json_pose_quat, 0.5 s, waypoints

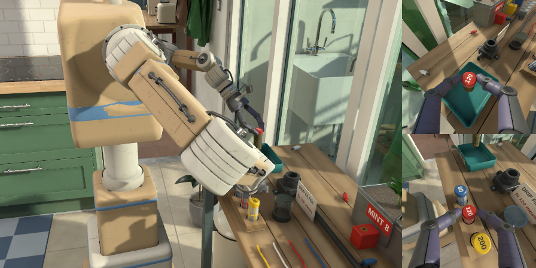R 318 -226 81, 33 64 -69, 89 -46 0, 27, tips 0 -22 146, 0 22 147. L 470 34 129, 45 -60 -66, -80 -60 0, 24, tips 0 21 146, 0 -20 146. Base. Camera -77 -1015 671, 28 86 -44, 95 -30 2
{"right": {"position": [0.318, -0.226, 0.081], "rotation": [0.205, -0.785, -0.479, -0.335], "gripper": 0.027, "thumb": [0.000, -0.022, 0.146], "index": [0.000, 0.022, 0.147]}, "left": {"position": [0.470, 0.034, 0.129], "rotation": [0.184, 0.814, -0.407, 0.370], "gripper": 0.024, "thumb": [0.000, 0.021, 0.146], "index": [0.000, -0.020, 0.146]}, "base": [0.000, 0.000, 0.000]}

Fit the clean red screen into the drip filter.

{"right": {"position": [0.322, -0.224, 0.146], "rotation": [0.207, -0.784, -0.479, -0.335], "gripper": 0.008, "thumb": [0.000, -0.005, 0.139], "index": [0.000, -0.003, 0.136]}, "left": {"gripper": 0.008, "thumb": [0.000, 0.014, 0.144], "index": [0.000, -0.009, 0.143]}}
